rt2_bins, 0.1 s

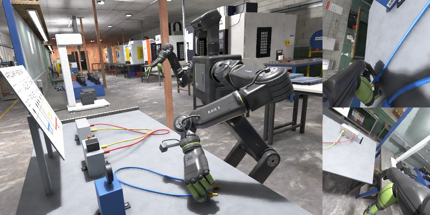R 288 -421 255, 0 0 -100, 100 0 0, 96, tips 15 -12 123, 21 106 124, 4 106 125, -13 107 122, -28 104 102. L 289 603 8, -45 25 -86, -49 -87 0, 2, tips 18 -34 106, 19 -58 108, 6 -44 64, -10 -41 57, -21 -40 52. Base. Camera 474 1101 420, -13 -96 -25, -99 15 -7

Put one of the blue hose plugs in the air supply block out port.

0 128 128 128 128 128 128 0 128 128 128 128 128 128 128 128 128 128 128 128 128 128 128 132 127 132 128 128 112 255 128 132 130 127 125 130 128 128 128 128 128 128 128 128 128 128 128 128
